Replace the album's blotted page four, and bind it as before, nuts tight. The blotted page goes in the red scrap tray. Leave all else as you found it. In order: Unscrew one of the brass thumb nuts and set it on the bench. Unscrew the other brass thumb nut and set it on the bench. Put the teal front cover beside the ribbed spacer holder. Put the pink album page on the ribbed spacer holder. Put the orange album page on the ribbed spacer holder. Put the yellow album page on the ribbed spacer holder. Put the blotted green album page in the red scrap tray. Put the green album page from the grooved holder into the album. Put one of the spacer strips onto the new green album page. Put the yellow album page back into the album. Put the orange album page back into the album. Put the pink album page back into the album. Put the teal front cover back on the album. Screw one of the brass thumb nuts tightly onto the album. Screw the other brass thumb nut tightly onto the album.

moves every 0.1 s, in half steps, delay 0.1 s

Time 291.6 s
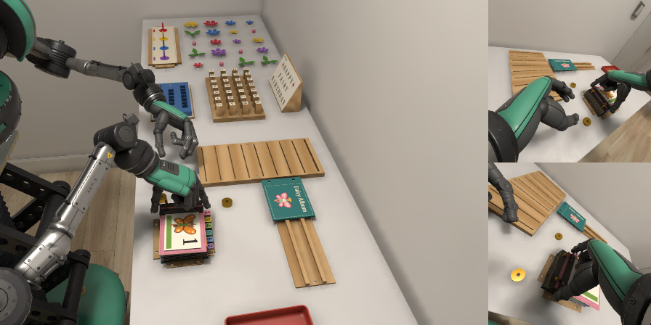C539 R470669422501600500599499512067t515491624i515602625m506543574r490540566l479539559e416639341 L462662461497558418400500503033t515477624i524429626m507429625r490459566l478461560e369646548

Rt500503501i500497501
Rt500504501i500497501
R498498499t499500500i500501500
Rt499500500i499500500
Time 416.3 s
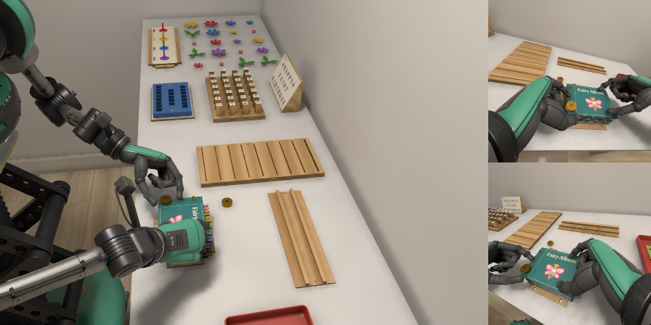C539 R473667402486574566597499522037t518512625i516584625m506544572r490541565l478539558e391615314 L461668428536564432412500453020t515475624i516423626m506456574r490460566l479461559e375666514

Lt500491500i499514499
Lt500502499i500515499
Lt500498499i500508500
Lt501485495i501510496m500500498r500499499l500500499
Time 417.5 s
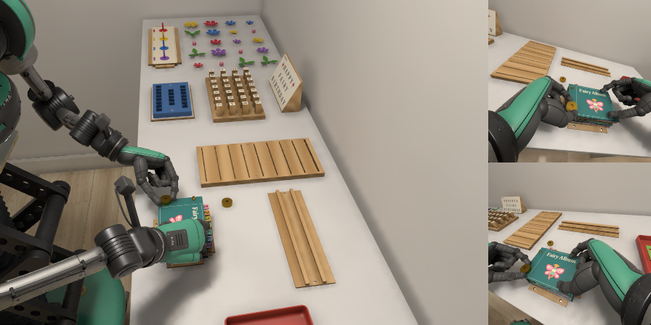C539 R473667402486574566597499522037t518512625i516584625m506544572r490541565l478539558e391615314 L461668428534564431411500455008t515469624i516436625m506456568r490460560l479460554e376665517

L506506502502530501500m500500497r500499497l500499498e527474550
L506506502502532501500
L504506499499532502500
L504506499499532502500i505527489m500499498r499499499l500499499
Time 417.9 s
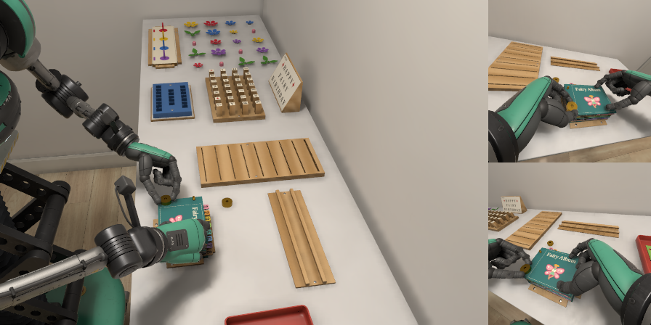C539 R473667402486574566597499522037t518511625i516584625m506544572r490541565l478539558e391615314 L462668428518564426403500476007t517469624i515437624m506456565r490459557l479459552e382660526

L503506499499532502500
L503506499499534502500
L503506497501534503500t501466485i505526489r500498499
L503506497501534503500
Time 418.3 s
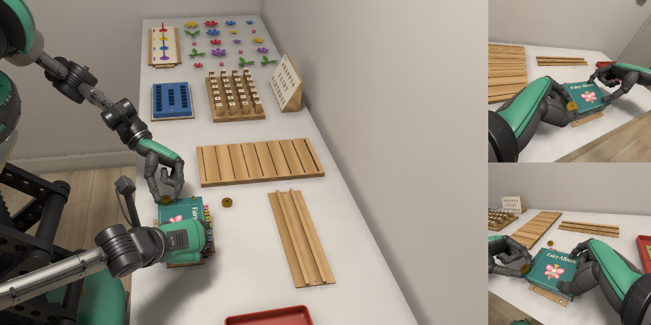C539 R473667402486574566597499522037t517511625i516584625m506544572r490541565l478539558e391615314 L462668429501564423400500499008t519469625i515437624m506455563r490459556l478459551e389652534

L501506496499534502500
L501506496499526502500t497466484
Lt496472487i505527488
L498506495502506501500
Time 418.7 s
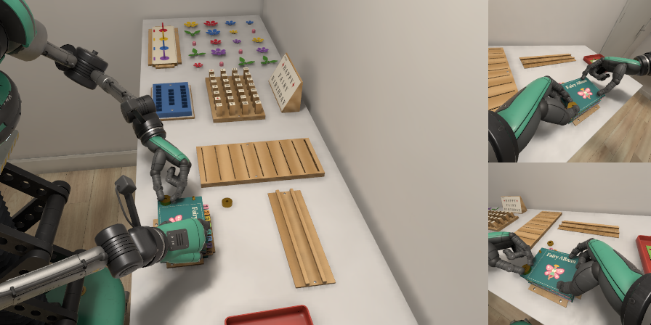C539 R473667402485574566597499522038t517511625i516583625m506544572r490541565l478539558e391615314 L463668429487564424401500517001t523462623i515438624m506455563r490457556l478458551e394646537

hold
L496506494
Lt497485494i502514495
Lt499500500i499500500
Lt500501500i500499500
Lt499502500i500498500
Lt499503500i500498500
Lt499504500i500497500
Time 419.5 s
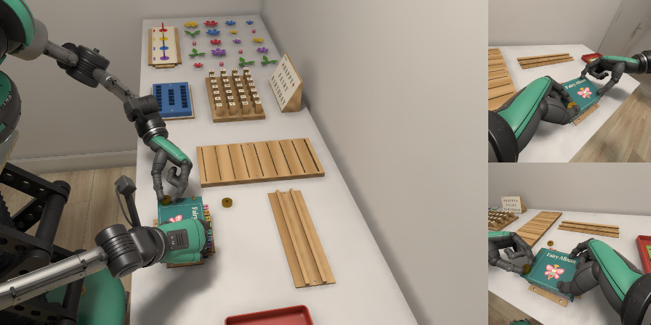C539 R473667402485574566597499522038t517511625i516584625m506544572r490541565l478539558e391615314 L463668429486564425402500518002t525463623i515437623m506455563r490457556l478458551e395646537

Lt495515501i500490501m500501504r500502504l500500502
Lt492519502i500487502m500501506r500501503l500501503
Lt488520502i499486502m500500506r500502507l501502506
Lt492509501i499487502m500500506
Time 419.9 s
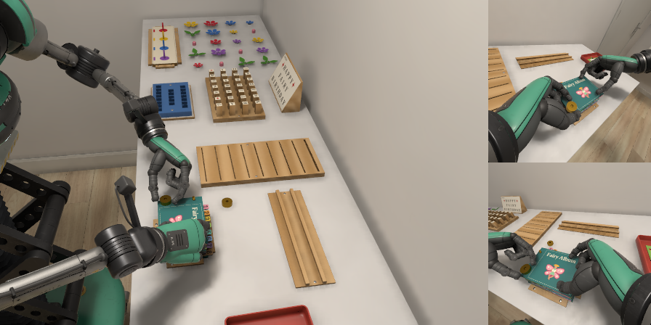C539 R473667402486574566597499522037t518512625i516584625m506544572r490541565l478539558e391615314 L462668428485564425402500519022t518479624i516428625m506456568r490459560l478460554e395646537

L498502499499488502500t497500500i498488501m500500505r500500504l500500503
L494494498501464503500t500496500m500501504r500500502l500500502
L494492498502446501500t501496500r500500502l500500502
L496492501502438501500i499498500m500500501l501501502e446564443
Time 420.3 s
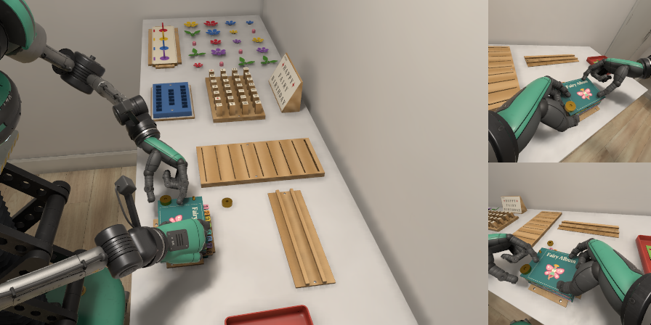C539 R473667402485574566597499522037t518511625i516584625m506544572r490541565l478539558e391615314 L462667428502565424400499497027t514479624i515417626m506457573r490459564l478460558e388654532

L494494500500438500500i500507500r500500502e451560429
L494496500500436500500i500510500
L496502501500448500500i500510500
L498510499500470500500
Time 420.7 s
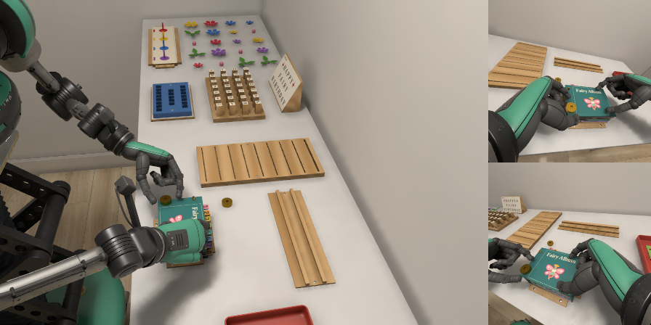C539 R473667402485574566597499522037t518511625i516584625m506544572r490541565l478539558e391615314 L461667428530564430409499460023t515478624i514424626m506456574r490459566l479461560e380663521

L500516500500488500500t500495500i500504500
L500510500t500490500i500508500r500501500
Lt500488500i501513500
L499508497501500503500t500490500i500514500
